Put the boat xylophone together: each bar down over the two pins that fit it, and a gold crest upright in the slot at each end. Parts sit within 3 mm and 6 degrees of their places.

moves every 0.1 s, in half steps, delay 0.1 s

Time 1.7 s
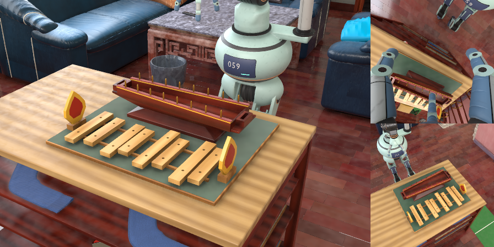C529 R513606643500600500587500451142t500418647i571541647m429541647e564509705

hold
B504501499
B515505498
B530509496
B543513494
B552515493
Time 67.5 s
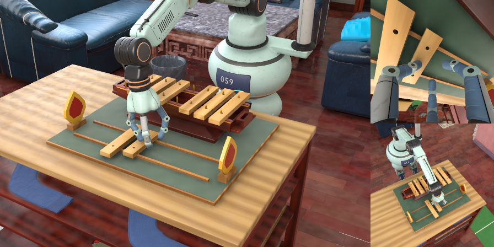C529 R479663523516598491585482450047t500469647i528516646m472516647e512574598

R491484508506500510500t500496500
R482492515513500521500t500495500
R483498513512500523500t500496500
R487498511511500518500t500498500
R493498508506500510500
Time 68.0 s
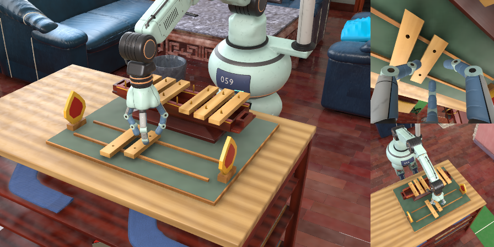C529 R475661526503600498586497449054t500465647i530517646m470518647e515571598

hold
R500500500
hold
R500502500
R503508499
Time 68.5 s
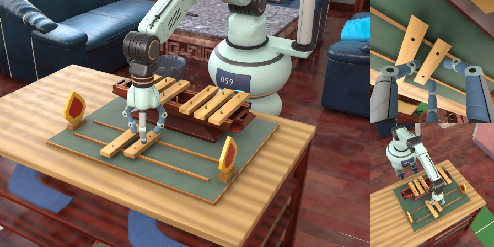C529 R474661526500600500586500449055t500465647i530518646m469518647e516570598

R504518498
R504526498
R503528499t500504500i497498500m503498500
R502528501t500504499i496498499m505497498
R500522500t500503500i497498500m503498500
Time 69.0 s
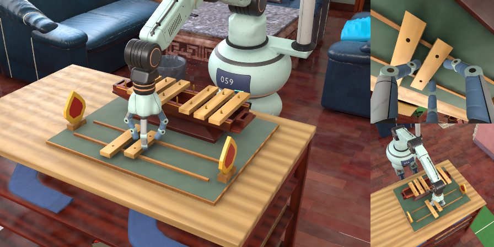C529 R475666526500600500586500449052t500466647i529517646m471517647e515573597

R500512500t500503499i496498499m504497499
Rt500506498i493496498m507495498
Rt500509497i490494496m511493496
Rt500508498i493495498m508495497
R500500500t500509498i496495499m505495498
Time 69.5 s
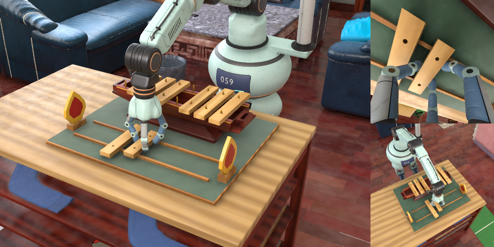C529 R475669526500600500586500449039t500469646i521515644m479514645e515574597

Rt500510497i498494499
R500498500m502494499
R500486500t500510497i498493499m502493499
R500468500i498493498
R500442500
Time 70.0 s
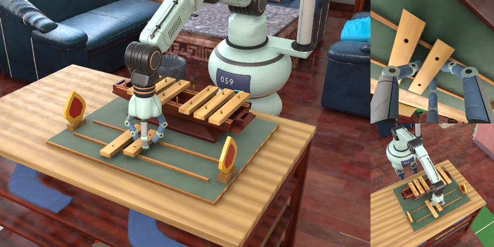C529 R475665526500600500586500449039t500469646i522514645m479514645e515572597

R500420500
R500404504500502500500
R499398511t500510497i499493499m501493498
R494412531
R489436556
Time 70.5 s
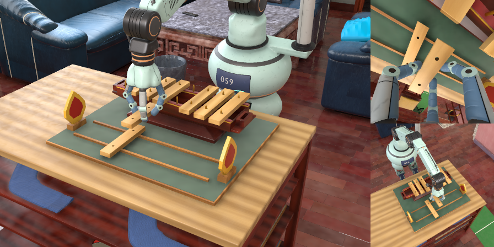C529 R475642529500600500586500449039t500469646i522514645m479514645e517559602

R482464580i499493499m500493499
R480486597t500509497i495496498m505495498
R478496603
R479498605
R479500605
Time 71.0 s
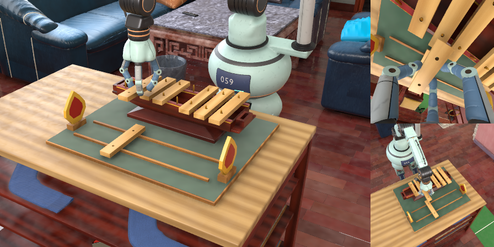C529 R469637555500600499586500448038t500469646i520515645m480514645e518540618

R479500605
R477500604t500509497i497494498m503494498
R478498603503502499500
R482500593
R485502574
